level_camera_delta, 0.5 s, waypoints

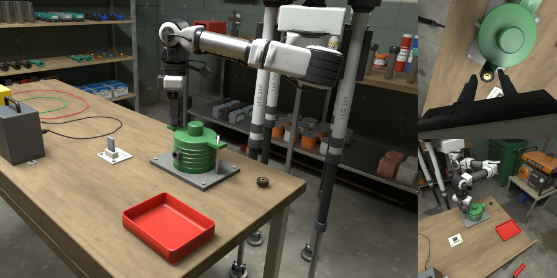R -80 324 894, 0 100 0, 0 0 -100, 46. Base. Camera 455, 2 40 92, 100 -5 0

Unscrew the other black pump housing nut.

R500510500500500500500 B500500500
